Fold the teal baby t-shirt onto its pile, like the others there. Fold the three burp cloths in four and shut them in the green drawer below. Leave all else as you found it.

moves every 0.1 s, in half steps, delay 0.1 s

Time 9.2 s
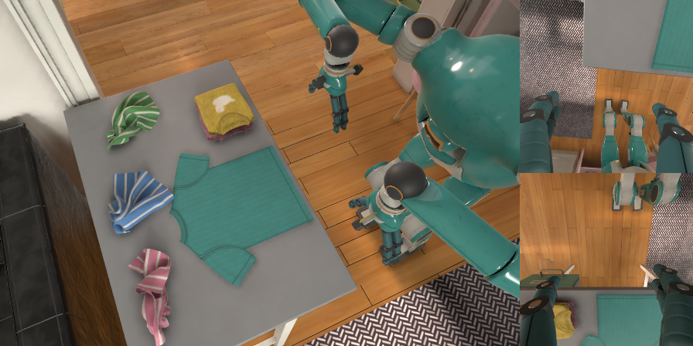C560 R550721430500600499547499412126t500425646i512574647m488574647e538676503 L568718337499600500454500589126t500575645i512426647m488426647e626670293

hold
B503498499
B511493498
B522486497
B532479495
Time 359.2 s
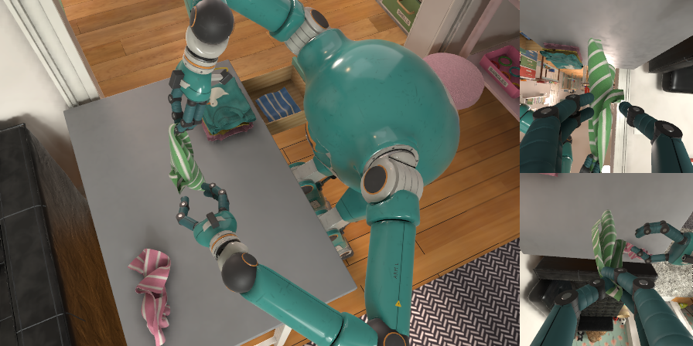C560 R462670377465591476556500417000t500503642i512501647m488505648e470639460 L469707352454534582413500452034t500526646i512475647m488475646e562705276

hold
hold
hold
hold
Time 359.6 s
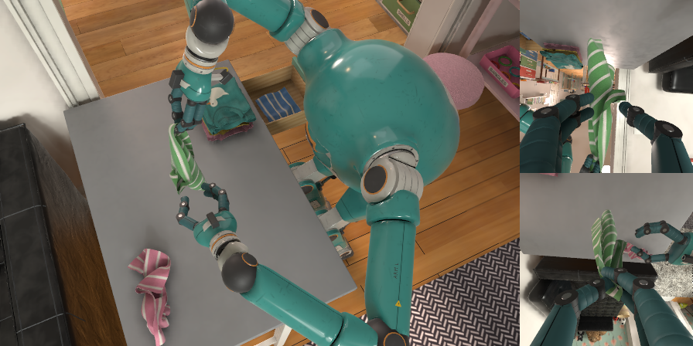C560 R462670377465591476556500417000t500503642i512501647m488505648e470639460 L469707352454534582413500452034t500526646i512475647m488475646e562705276

hold
hold
hold
hold
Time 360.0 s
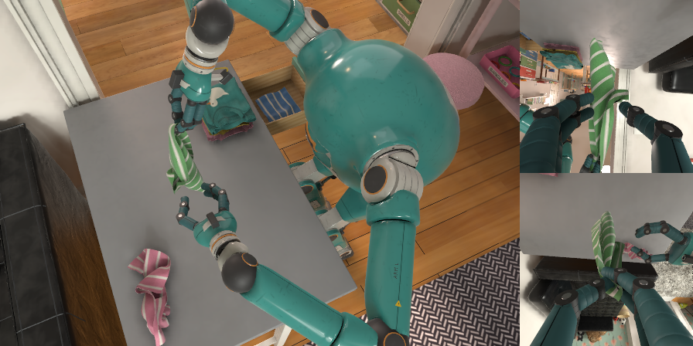C560 R462670377465591476556500417000t500503642i512501647m488505648e470639460 L469707352454534582413500452034t500526646i512475647m488475646e562705276

hold
hold
hold
hold
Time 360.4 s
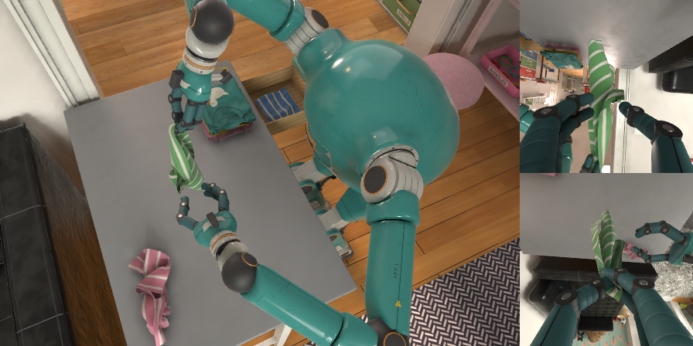C560 R462670377465591476556500417000t500503642i512501647m488505648e470639460 L469707352454534582413500452034t500526646i512475647m488475646e562705276

hold
hold
hold
hold
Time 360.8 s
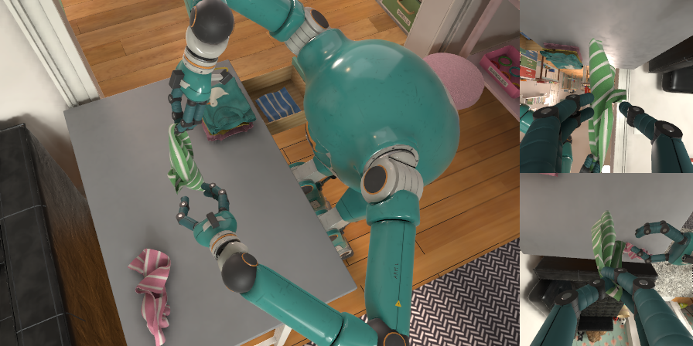C560 R462670377465591476556500417000t500503642i512501647m488505648e470639460 L469707352454534582413500452034t500526646i512475647m488475646e562705276

hold
hold
hold
hold
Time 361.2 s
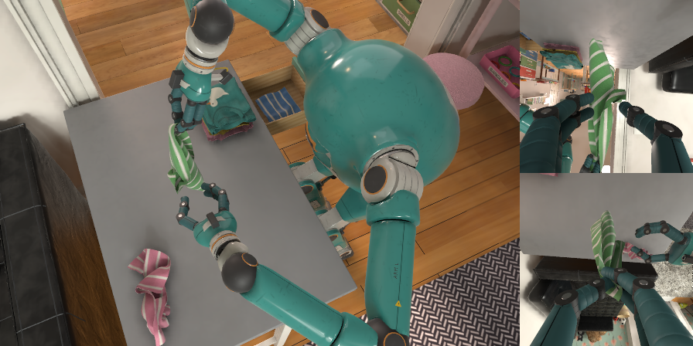C560 R462670377465591476556500417000t500503642i512501647m488505648e470639460 L469707352454534582413500452034t500526646i512475647m488475646e562705276

hold
hold
hold
hold
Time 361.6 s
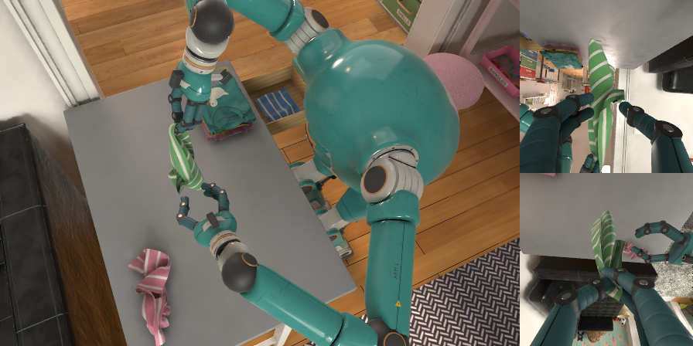C560 R462670377465591476556500417000t500503642i512501647m488505648e470639460 L469707352454534582413500452034t500526646i512475647m488475646e562705276

hold
L492502498
L482506497
L471508499
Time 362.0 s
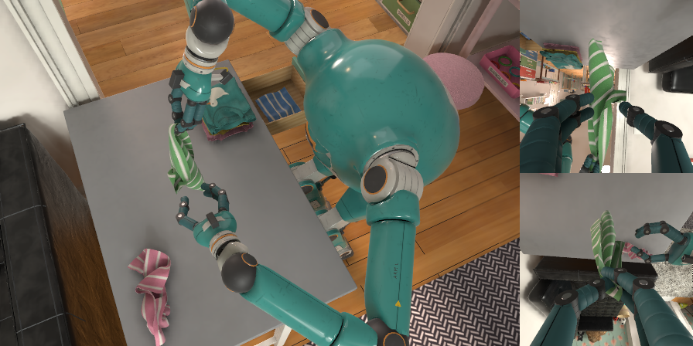C560 R462670377465591476556500417000t500503642i512501647m488505648e470639460 L468707352454534582412500452034t500526646i512475647m488475646e560706276

L467510501e471506507
L469510508e469504508
L473512516
L477512523
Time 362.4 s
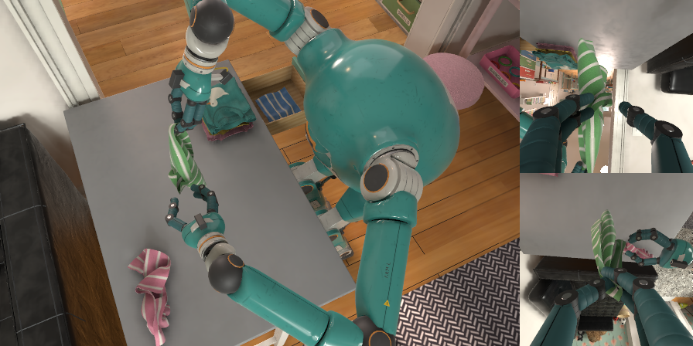C560 R462670377465591476556500417000t500503642i512501647m488505648e470639460 L461709353455534582412500452034t500526646i512475647m488475646e554708278

L481512526
L486508521
L492506514
hold
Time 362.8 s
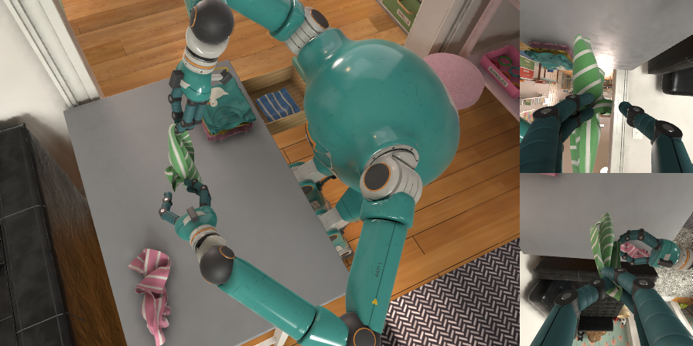C560 R462670377465591477556500417000t500503642i512501647m488505648e470639460 L458711358454534582413500452034t500526646i512475647m488475646e550710280

hold
L500500500
hold
hold
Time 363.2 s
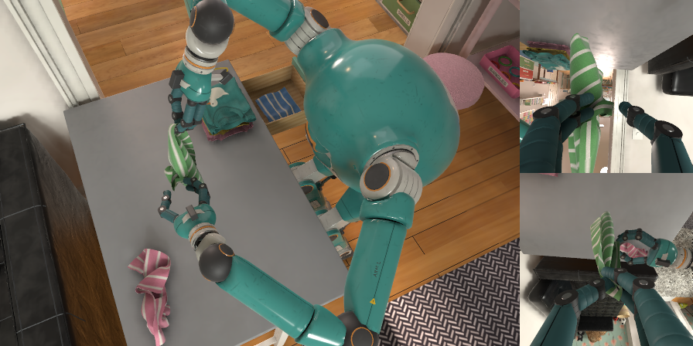C560 R462670377465591476556500417000t500503642i512501647m488505648e470639460 L457711358454534582413500451034t500526646i512475647m488475646e550710280

hold
hold
hold
hold
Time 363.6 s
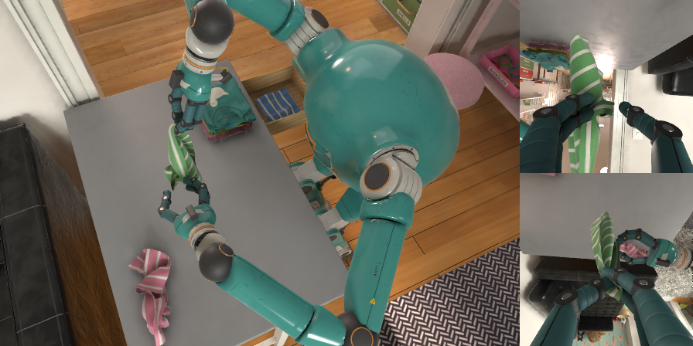C560 R462670377465591476556500417000t500503642i512501647m488505648e470639460 L457711358454534582413500451034t500526646i512475647m488475646e549710280

hold
hold
hold
hold
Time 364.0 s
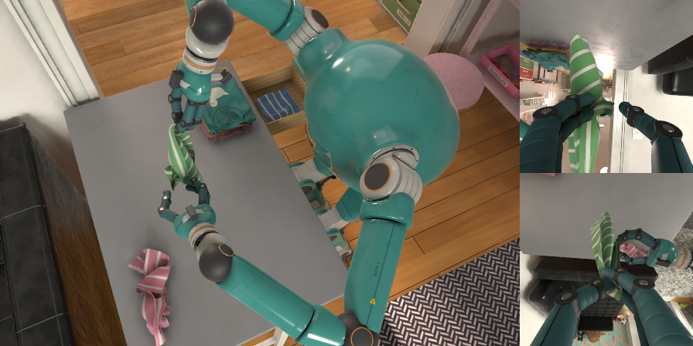C560 R462670377465591476556500417000t500503642i512501647m488505648e470639460 L457711358454534582413500451034t500526646i512475647m488475646e549710280

hold
hold
hold
hold
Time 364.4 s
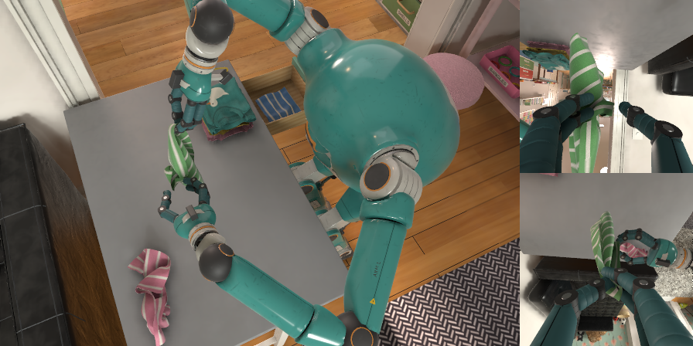C560 R462670377465591476556500417000t500503642i512501647m488505648e470639460 L457711358454534582413500451034t500526646i512475647m488475646e549710280

hold
hold
hold
hold
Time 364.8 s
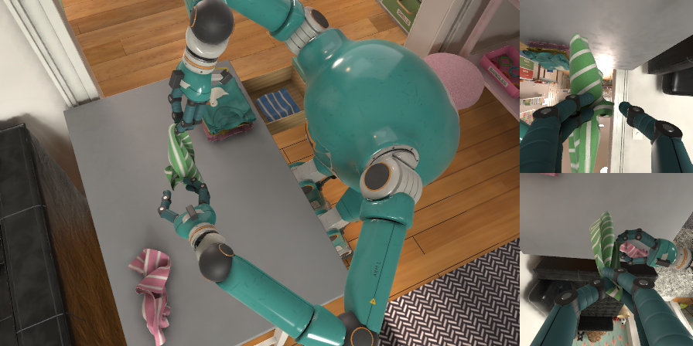C560 R462670377465591476556500417000t500503642i512501647m488505648e470639460 L457711358454534582413500451034t500526646i512475647m488475646e549710280

hold
hold
hold
hold
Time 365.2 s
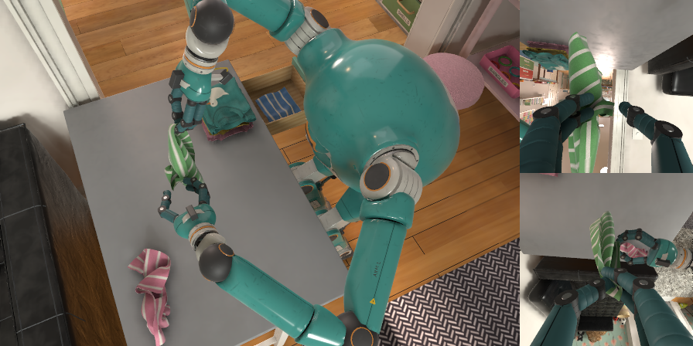C560 R462670377465591476556500417000t500503642i512501647m488505648e470639460 L457711358454534582413500451034t500526646i512475647m488475646e550710280

hold
hold
hold
hold
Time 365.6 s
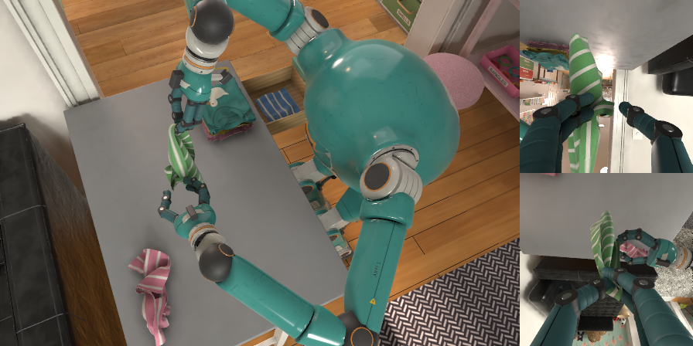C560 R462670377465591476556500417000t500503642i512501647m488505648e470639460 L457711358454534582413500451034t500526646i512475647m488475646e549710280

hold
hold
hold
L499500502497502503500
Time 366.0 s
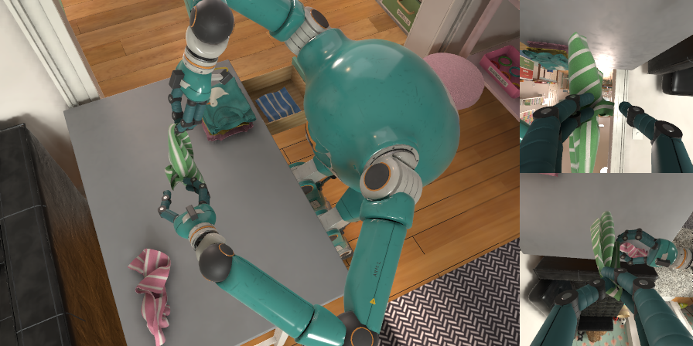C560 R462670377465591476556500417000t500503642i512501647m488505648e470639460 L457711358454534582413500451034t500526646i512475647m488475646e549710280

L499500502493504511500
L498502501489506518500
L497502503488510524500
L497502503485512527500
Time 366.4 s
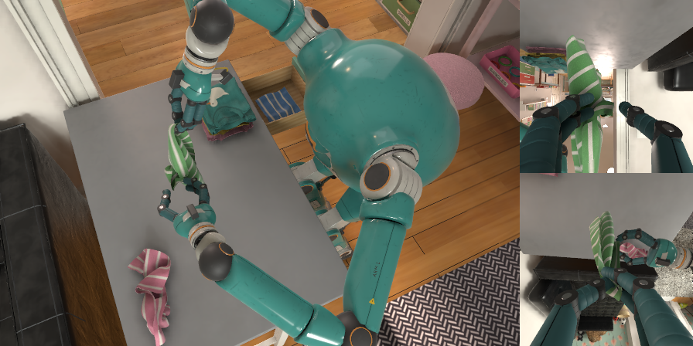C560 R462670377465591476556500417000t500503642i512501647m488505648e470639460 L457712358454534582411489455034t500526646i512475647m488475646e549712281

L497502503484510529500e497508503
L497502503485510527500
L499502504488510524500
L498502501491508518500
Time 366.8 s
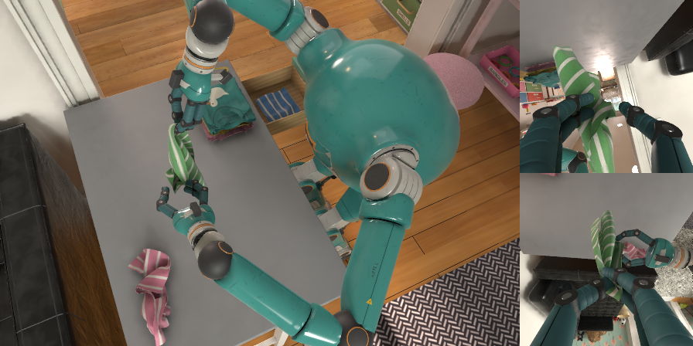C560 R462670377465591476556500417000t500503642i512501647m488505648e470639460 L456712359454534582412466465034t500526646i512475647m488475646e548714282

L498502501495504511500
L499500502497502505500
hold
hold
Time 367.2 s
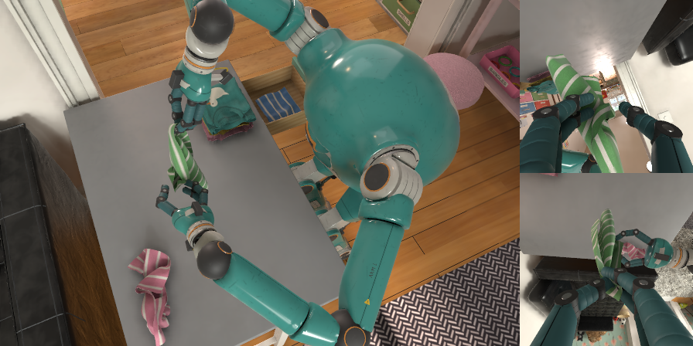C560 R462670377465591476556500417000t500503642i512501647m488505648e470639460 L456712360454534582414458469034t500526646i512475647m488475646e547715282

hold
hold
hold
hold
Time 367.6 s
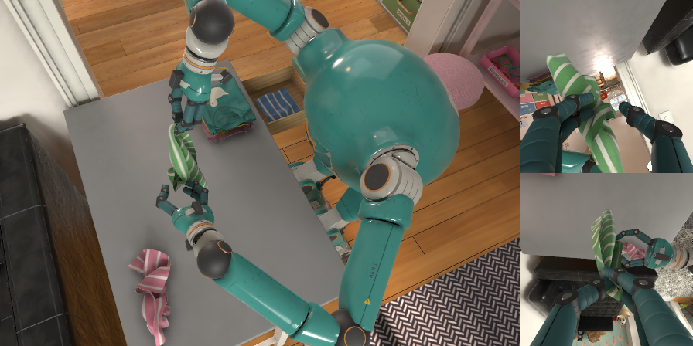C560 R462670377465591476556500417000t500503642i512501647m488505648e470639460 L456712360454534582414459469034t500526646i512475647m488475646e547715282

hold
hold
hold
hold
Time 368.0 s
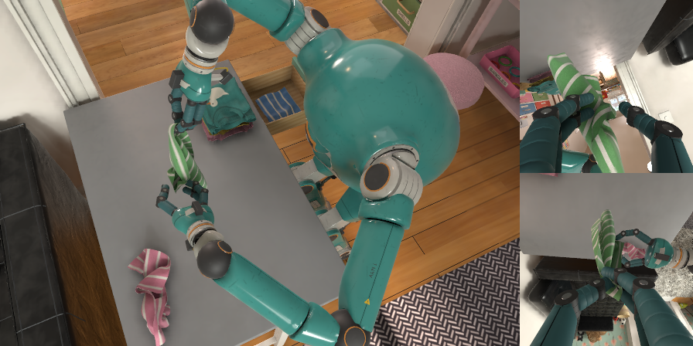C560 R462670377465591476556500417000t500503642i512501647m488505648e470639460 L456712360454534582414459469034t500526646i512475647m488475646e547715282

hold
hold
hold
hold
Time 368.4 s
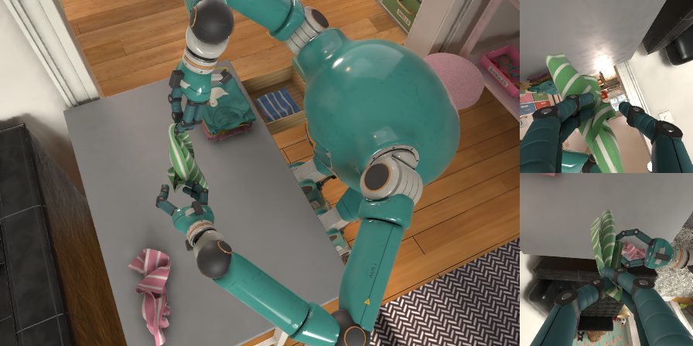C560 R462670377465591476556500417000t500503642i512501647m488505648e470639460 L456712360454534582414459469034t500526646i512475647m488475646e547715282

hold
hold
hold
hold
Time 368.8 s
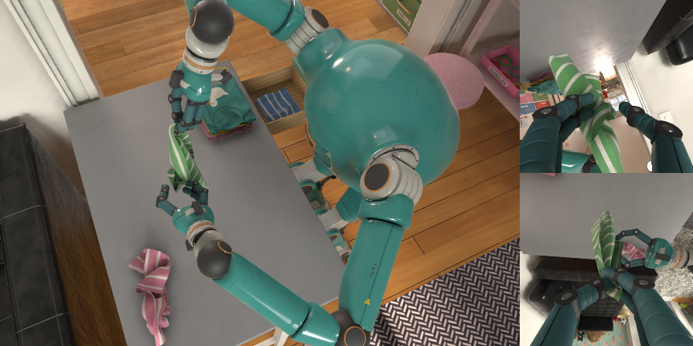C560 R462670377465591476556500417000t500503642i512501647m488505648e470639460 L456712360454534582414459469034t500526646i512475647m488475646e547715282

hold
hold
hold
hold
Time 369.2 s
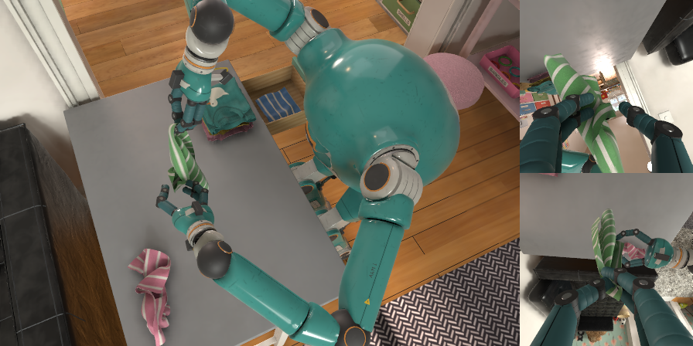C560 R462670377465591476556500417000t500503642i512501647m488505648e470639460 L456712360454534582414459469034t500526646i512475647m488475646e547715282

hold
hold
hold
hold
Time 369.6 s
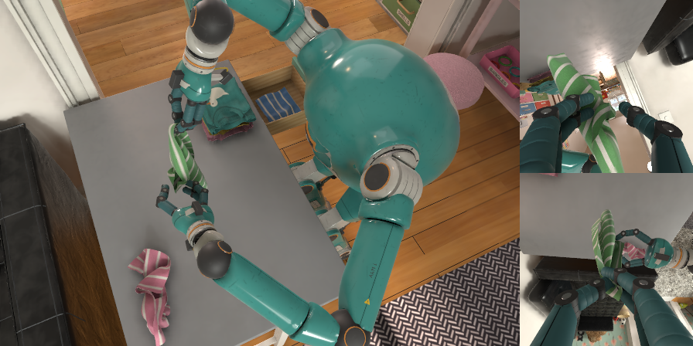C560 R462670377465591476556500417000t500503642i512501647m488505648e470639460 L456712360454534582414459469034t500526646i512475647m488475646e547715282

hold
hold
hold
hold
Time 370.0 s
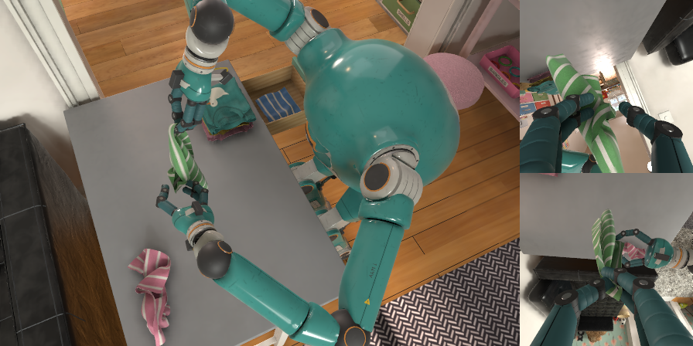C560 R462670377465591476556500417000t500503642i512501647m488505648e470639460 L456712360454534582414459469034t500526646i512475647m488475646e547715282

Lt500499500i500501500m500501500
Lt500495500i500505500m500505500
L499500502
L499498502t500495500i500505500m500505500
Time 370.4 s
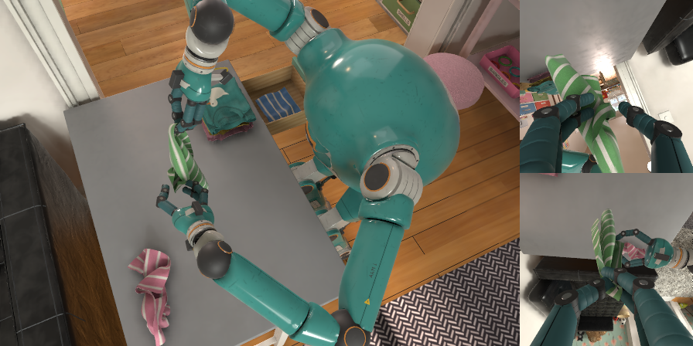C560 R462670377465591476556500417000t500503642i512501647m488505648e470639460 L456712360454534582414459469029t500524646i512477647m488478647e547715282

L501498504t500495500i500505500m500505500
L501498504t500495500i500505500m500505500
L499498502t500495500i500505500m500505500
Lt500495500i500505500m500505500
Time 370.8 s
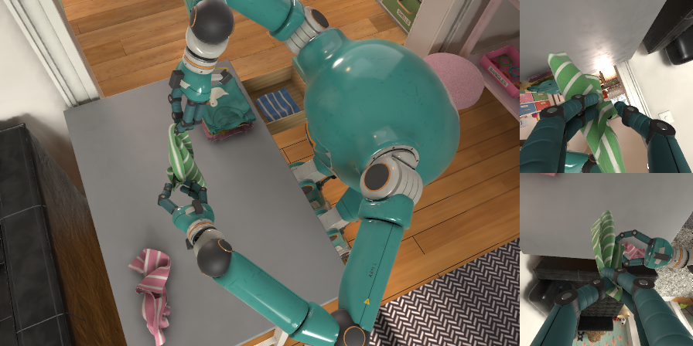C560 R462670377465591476556500417000t500503642i512501647m488505648e470639460 L456712360454534582414459469017t500517646i512483647m488483647e547714282

Lt500495500i500505500m500505500
Lt500495500i500505500m500505500
Lt500495500i500505500m500505500
Lt500495500i500505500m500505500
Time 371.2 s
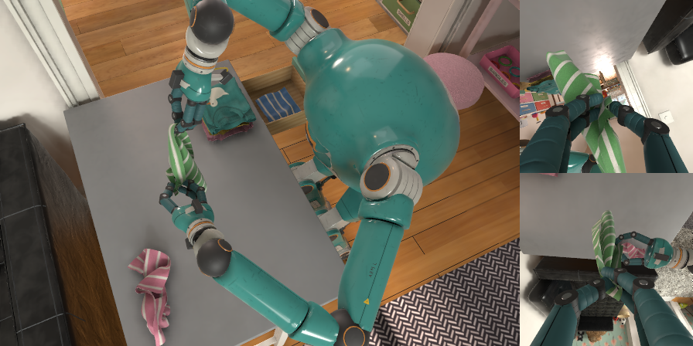C560 R462670377465591476556500417000t500503642i512501647m488505648e470639460 L456712360454534582414459469005t500511646i512489647m488489647e547714282

Lt500495500i500506500m500505500
Lt500495500i500506500m500505500
Lt500495500i500506500m500505500
Lt500494499i500506499m500506499
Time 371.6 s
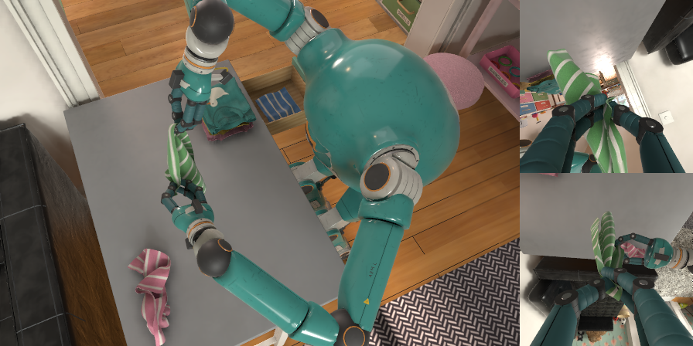C560 R462670377465591476556500417000t500503642i512501647m488505648e470639460 L456712360454534582414459469000t500507646i512494648m488493647e547714282

Lt500493497i500506498m500506498
Lt500483491i500514493m500514493
Lt500474485i500521489m500521489
Lt500472483i500522488m500523488
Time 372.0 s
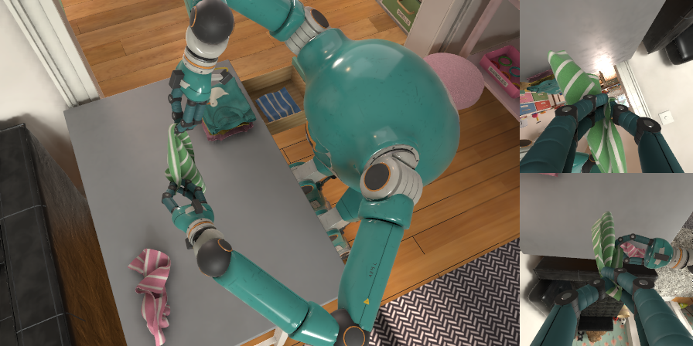C560 R462670377465591476556500417000t500503642i512501647m488505648e470639460 L456712360454534582414459469000t500506647i512496647m488494648e547714282

L500500500501498498500
L500500500504496493500
L499500498508494486500e501490496
L499500496512492478500
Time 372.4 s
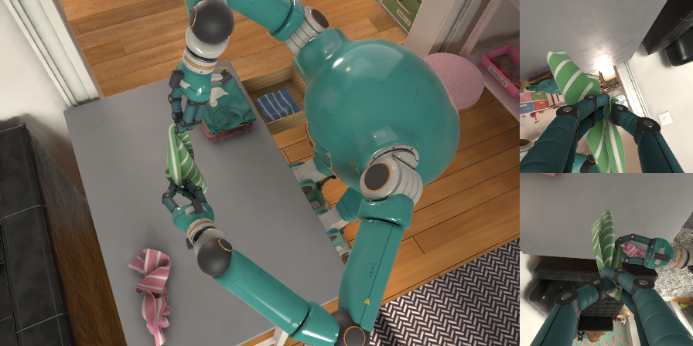C560 R462670377465591476556500417000t500503642i512501647m488505648e470639460 L456712360454534582413462467000t500506646i512497647m488494648e547713282

L497500495515490473500
L497502495516488469500
L497502495519486468500
L498502493519486468500e505486495
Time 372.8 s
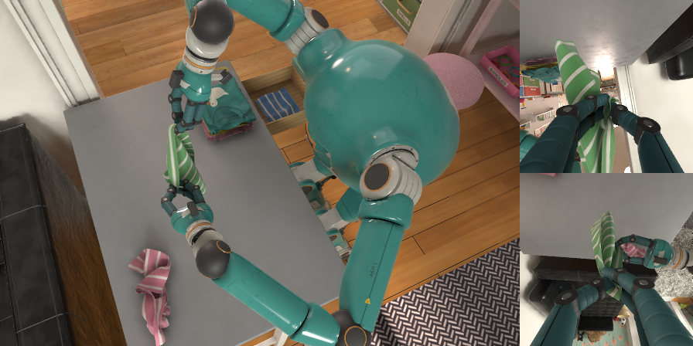C560 R462670377465591476556500417000t500503642i512501647m488505648e470639460 L456712359454534582411485457000t500506646i512497647m488494648e547712281

L498504493516488469500
L497502495516488469500
L497502495517488467500
L497502495517488467500
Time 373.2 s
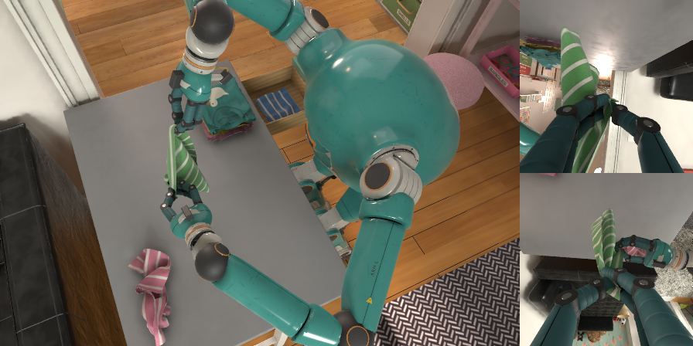C560 R462670377465591476556500417000t500503642i512501647m488505648e470639460 L455712358454534582416512448000t500505646i512497647m488494648e548709280

L497502495516488469500
L497502495518486470500e503486497
L498502493519486468500
L500502494517488467500
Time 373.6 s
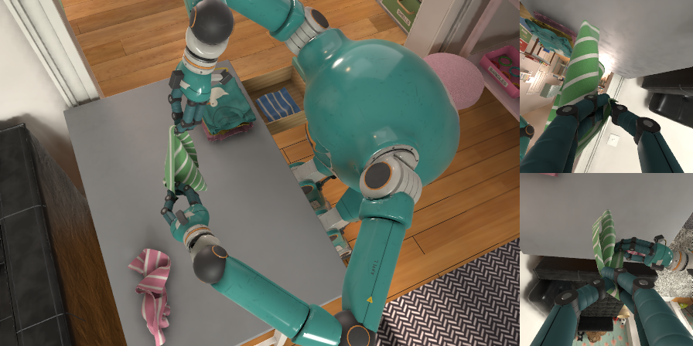C560 R462670377465591477556500417000t500503642i512501647m488505648e470639460 L454712357454534582427538443000t500505646i512497647m488494648e548707280

L498504493516488469500
L497504495516488469500
L497504495517486467500
L497504495517486467500e503486497
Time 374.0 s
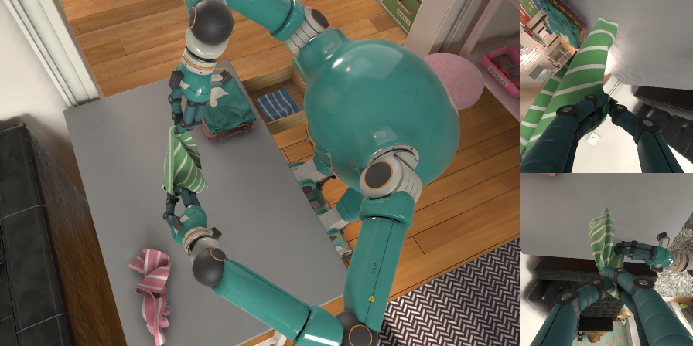C560 R462670377465591477556500417000t500503642i512501647m488505648e470639460 L454713356454534582444560443000t500505646i512497647m488493648e548705279

L498504493519488468500
L496504493519488468500m500524487
L496504493517488467500
L498504493516486469500
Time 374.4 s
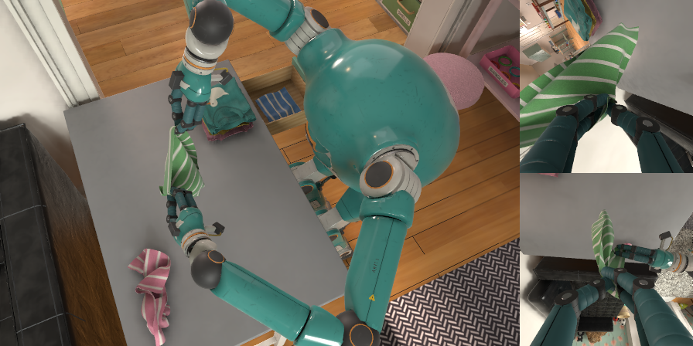C560 R462670377465591477556500417000t500503642i512501647m488506648e470639460 L453713355454534582465578448000t500504646i512496647m488493648e548703279

L498506493517486467500e505488497
L498508493517488467500t500475484
L496508493516488469500
L498508493516488471500
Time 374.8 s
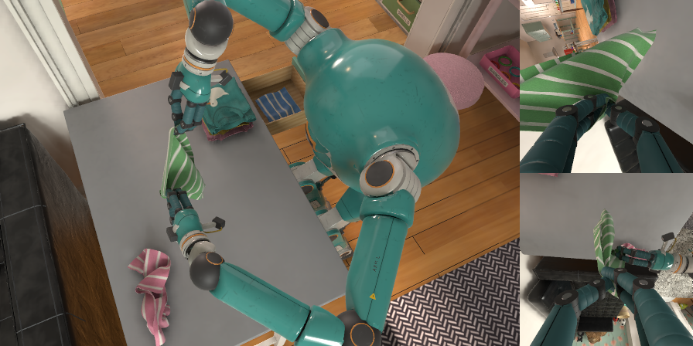C560 R462670377466591477556500417000t500503642i512501647m488506649e470639460 L453713354454534582489590457000t500503645i512496647m488492649e548701279

L498508491513490474500e505490497
L498508491509492482500e505490497
L498510493505494489500
hold
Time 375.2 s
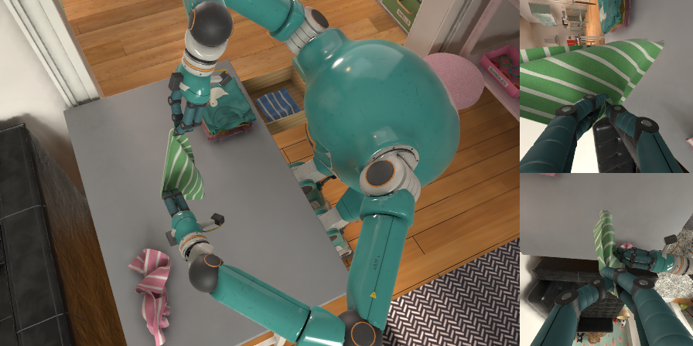C560 R462671376466591477556500417000t500503642i512501647m488507649e470640460 L453713353454534582505593464000t500501644i512495648m488491649e549699279

Lt500478486
hold
hold
hold
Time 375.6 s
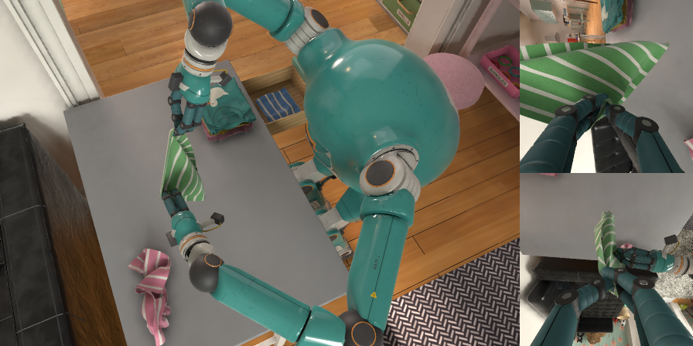C560 R462671376466591477556500417000t500503642i512501647m488507649e470640460 L453713353454534582506593465000t500501644i512495648m488491649e549699279

hold
hold
hold
hold
L502508501
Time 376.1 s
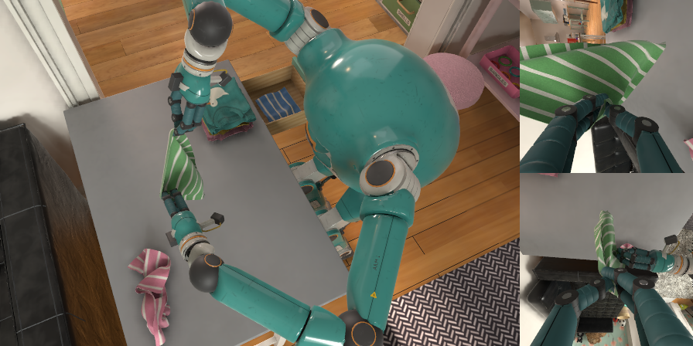C560 R462671376466591477556500417000t500503642i512501647m488507649e470640460 L453713353454534582506593465000t500501644i512495648m488491649e549699279

L507508504
L512508509
L515508512
L510508509501500498500
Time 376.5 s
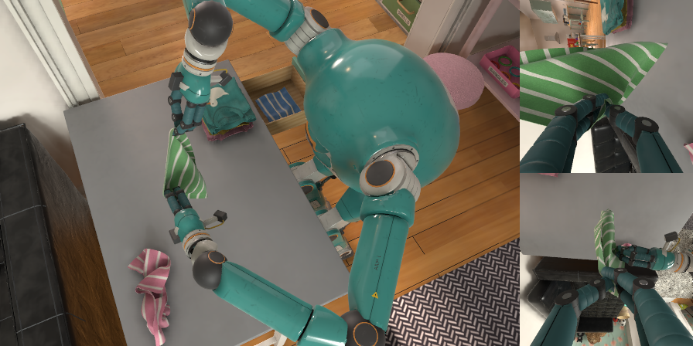C560 R462670376466591477556500417000t500503642i512501647m488507649e470639460 L455713355454534582507593465000t500501644i512495648m488491649e550698278

hold
hold
hold
L504504501t500481487i500520489m500523488
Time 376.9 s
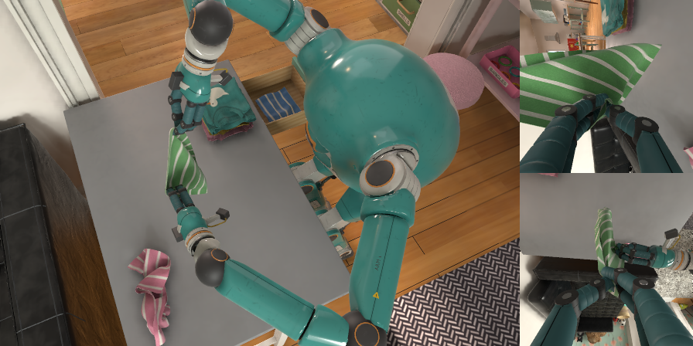C560 R462670377466591477556500417000t500503642i512501647m488507649e470639460 L455713356454534582507593465000t500501644i512495648m488491649e550698278

L505504503t500496495i500506495m500510494
Lt500515500i500489498m500493497
L502506501t500522502i500482500m500486499
Lt500524503i500481500m500486499
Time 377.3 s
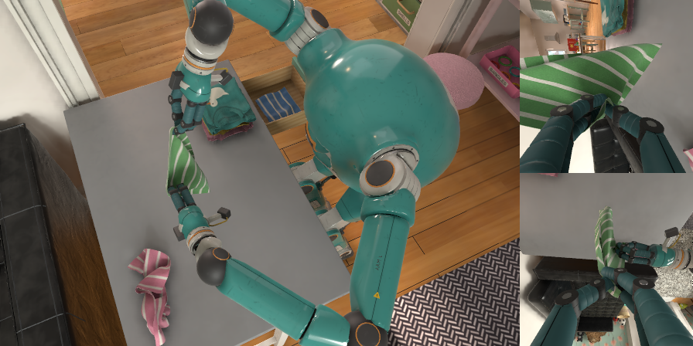C560 R462669377465591476556500417000t500503642i512501647m488506648e470639460 L456714356454534582507593465010t500513644i512487646m488486646e550698278

Lt500513501i500489500m500490500
L503498497498502506500t500504500i500496500m500496500
L504500491495504511500t500499500
L508502484491506518500i500501500m500501500
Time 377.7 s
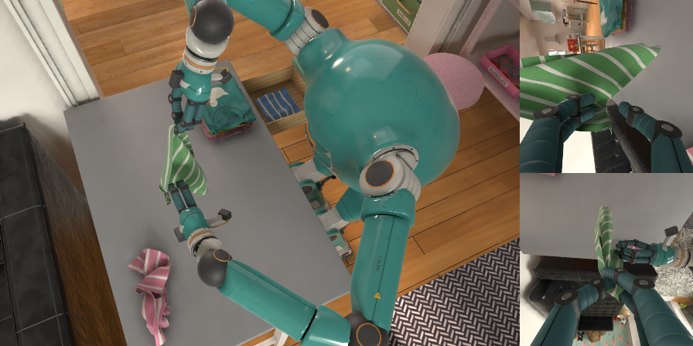C560 R462670377465591476556500417000t500503642i512501647m488506648e470639460 L457714355454534582503593464032t500525645i512476646m488476647e551699278

L512504478489508524500i500501500
L515504475488510530500e529508493
L513504474488510530500
L510502478488510530500
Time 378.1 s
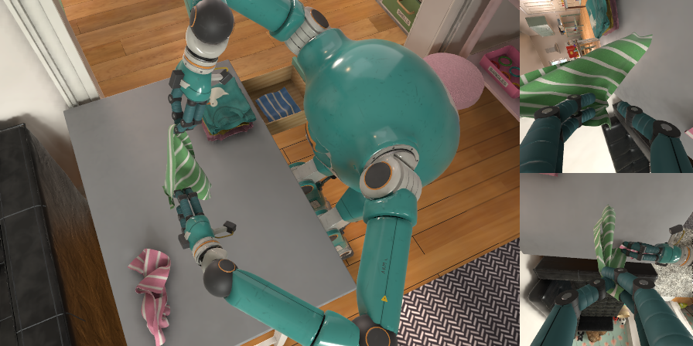C560 R462670377465591476556500417000t500503642i512501647m488506648e470639460 L460715350453531582480587455030t500524645i512477646m488477647e557701277

L509504482488510530500
L508504486487510532500
L507504489487508532500
L506504491486508529500
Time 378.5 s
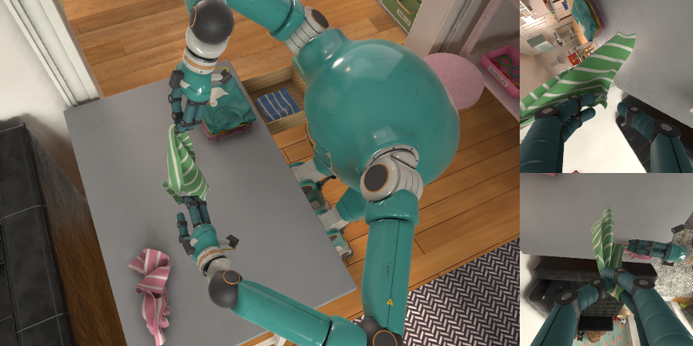C560 R462670377465591476556500417000t500503642i512501647m488506648e470639460 L461715347452529583460577450030t500524645i512477646m488477647e560705276

L506504491486510529500e508512500
L505504489488510530500e510516501
L505504489488510530500e508518502
L504504491486510529500
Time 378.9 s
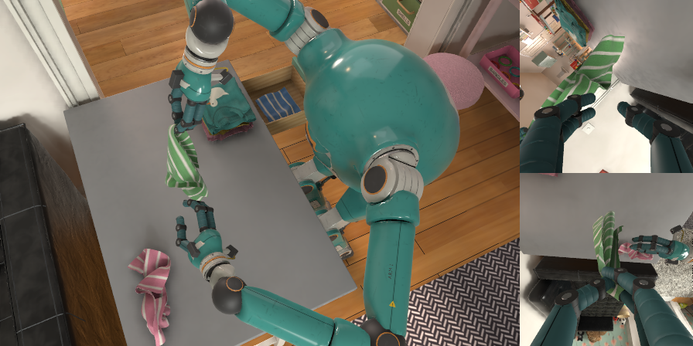C560 R462670377465591476556500417000t500503642i512501647m488506648e470639460 L463716345452526584438558447030t500524645i512477646m488477647e562709277

L506504493486510531500
L506504493487510532500
L505504495488510530500
L503504495488510530500
